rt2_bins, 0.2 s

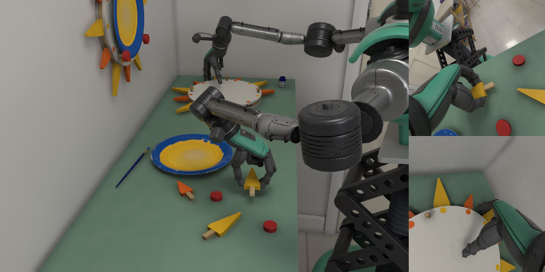R 719 -250 45, -16 12 -98, 77 -61 -19, 96, tips 15 -12 123, 24 106 124, 6 106 125, -10 40 66, -22 39 60. L 324 334 40, 1 1 -100, 89 47 1, 33, tips 15 -23 124, 24 -71 125, 7 -70 125, -10 -40 60, -21 -40 54. Base. Camera 18 1131 603, 42 -78 -46, -89 -46 -3

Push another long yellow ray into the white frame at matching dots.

0 125 131 123 128 128 128 0 128 128 128 128 128 128 128 128 128 128 128 128 128 128 128 134 116 130 128 128 158 207 128 128 128 128 128 128 128 128 128 128 127 127 128 127 127 128 128 128
